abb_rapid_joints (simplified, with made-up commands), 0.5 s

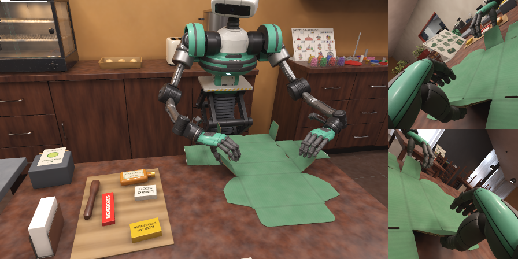R joints 33 26 -15 72 95 -53 -72, 619 -166 818, 33 46 -82, 48 67 57, 57, tips 15 11 124, 21 82 126, 4 83 125, -13 83 121, -28 85 109. L joints 43 22 -19 58 97 -61 -80, 636 141 816, 27 -49 -83, -39 73 -56, 57, tips 15 -10 124, 21 -82 126, 4 -83 125, -13 -83 122, -28 -86 110. Torso joints 239. Base. Camera 1396 -453 1331, -88 17 -44, 18 98 2
T_ROB_R: MoveAbsJ [32.9,26.4,-14.6,71.9,94.6,-53.5,-72.1], v10, fine, tool0;
T_ROB_R: g_MoveTo 57.1;
T_ROB_R: Set_thumb [15.2,10.5,124.4];
T_ROB_R: Set_index [21.2,82.3,125.7];
T_ROB_R: Set_middle [3.8,82.9,125.5];
T_ROB_R: Set_ring [-12.9,82.9,121.3];
T_ROB_R: Set_little [-27.7,85.2,109.2];
T_ROB_L: MoveAbsJ [42.9,22.3,-18.5,58.4,96.8,-60.6,-79.8], v10, fine, tool0;
T_ROB_L: g_MoveTo 57.4;
T_ROB_L: Set_thumb [15.4,-10.0,124.1];
T_ROB_L: Set_index [20.8,-82.4,125.6];
T_ROB_L: Set_middle [3.8,-82.5,125.2];
T_ROB_L: Set_ring [-12.6,-83.0,121.9];
T_ROB_L: Set_little [-27.8,-85.9,109.6];
Set_torso [239.0];
Set_base [0.0,0.0,0.0];

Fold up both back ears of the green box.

T_ROB_R: MoveAbsJ [35.6,25.0,-21.8,77.5,83.9,-49.3,-57.9], v150, fine, tool0;
T_ROB_R: g_MoveTo 41.3;
T_ROB_R: Set_thumb [15.6,22.0,123.4];
T_ROB_R: Set_index [21.2,77.7,124.7];
T_ROB_R: Set_middle [3.8,80.4,125.0];
T_ROB_R: Set_ring [-12.9,76.9,121.3];
T_ROB_R: Set_little [-27.7,79.3,109.2];
T_ROB_L: MoveAbsJ [42.9,20.9,-24.5,67.2,88.1,-55.4,-66.5], v150, fine, tool0;
T_ROB_L: g_MoveTo 41.0;
T_ROB_L: Set_thumb [15.7,-21.9,123.9];
T_ROB_L: Set_index [20.8,-77.8,125.6];
T_ROB_L: Set_middle [3.8,-80.0,125.1];
T_ROB_L: Set_ring [-12.6,-77.0,121.9];
T_ROB_L: Set_little [-27.8,-78.9,109.6];
Set_base [-0.1,0.0,0.0];
